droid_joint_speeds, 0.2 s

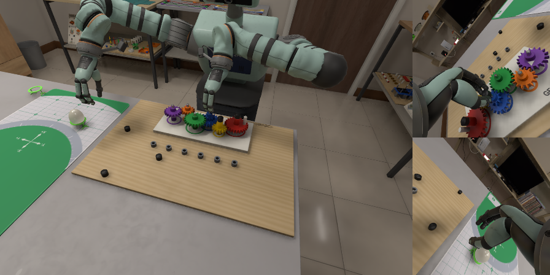R joints 143 94 -105 107 -114 73 -155, 634 -315 125, 0 0 -100, 100 -1 0, 28, tips 13 19 105, 20 60 105, 5 60 105. L joints 121 47 -65 121 114 -128 142, 526 12 97, 0 0 -100, -100 0 0, 11, tips 13 -27 105, 21 -51 105, 5 -50 105. Torso joints 37. Base. Camera 1075 151 482, -71 -19 -67, -29 96 3

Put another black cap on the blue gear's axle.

[0.00, 0.00, 0.00, 0.00, 0.00, 0.00, 0.00, 0.64, 0.000, 0.000, 0.000, 0.000, 0.000, 0.000, 0.000, 0.000, 0.000, -0.05, -0.01, -0.03, 0.04, -0.07, 0.02, 0.02, 1.00, 0.000, 0.000, 0.000, 0.000, 0.000, 0.000, 0.000, 0.000, 0.000, 0.000, 0.000, 0.000, 0.00]
